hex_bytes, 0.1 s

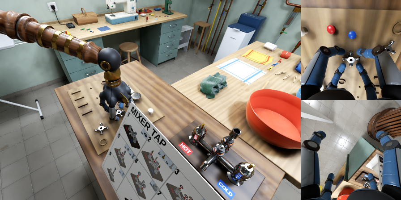R 298 246 -368, 0 100 0, -41 0 91, 195, tips 0 -110 179, 109 0 179, 0 109 179, -109 0 179. L -132 542 444, 0 100 0, -12 0 -99, 57, tips 0 38 179, 38 0 179, -1 -38 179, -38 0 179. Base. Camera 569, 3 71 70, 100 -4 0

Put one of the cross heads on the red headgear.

8008008008008008000008008008008008008008008008008008008008008008008007FF7E4BF28007E68007E680080080081A800819800800800800800
